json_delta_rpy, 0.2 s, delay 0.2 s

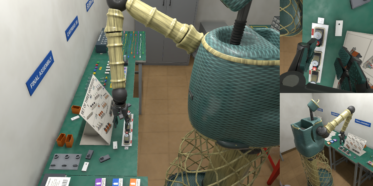R 540 -159 144, 0 0 -100, 96 -27 0, 52. Base. Camera 535 809 1104, -9 -79 -60, -99 11 0

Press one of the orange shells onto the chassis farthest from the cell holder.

{"arm": {"position": {"x": 25.5, "y": -24.6, "z": 31.7}, "rotation": {"roll": -0.1, "pitch": 0.0, "yaw": -7.0}, "grip": 0.46}}
